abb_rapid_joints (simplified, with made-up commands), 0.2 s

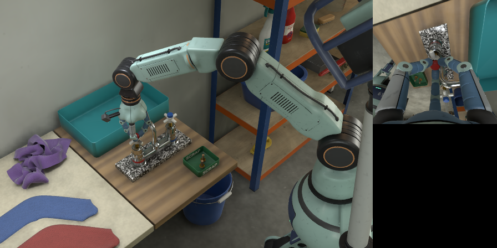R joints 5 40 69 1 63 72, 596 -56 157, -1 0 -100, 21 -98 0, 15, tips 0 -14 146, 13 8 146, -14 10 146. Torso joints 271. Base. Camera 181 983 1226, 17 -72 -68, -97 -23 0
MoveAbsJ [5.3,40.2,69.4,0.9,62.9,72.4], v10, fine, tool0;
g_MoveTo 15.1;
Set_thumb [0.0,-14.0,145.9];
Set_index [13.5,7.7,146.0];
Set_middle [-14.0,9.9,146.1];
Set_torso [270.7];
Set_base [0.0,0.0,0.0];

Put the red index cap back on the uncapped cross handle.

MoveAbsJ [5.3,40.0,69.2,0.9,63.3,72.3], v30, fine, tool0;
g_MoveTo 20.6;
Set_thumb [0.0,-18.0,144.9];
Set_index [16.5,9.7,145.0];
Set_middle [-17.0,11.9,145.2];
Set_base [-0.2,0.0,0.0];
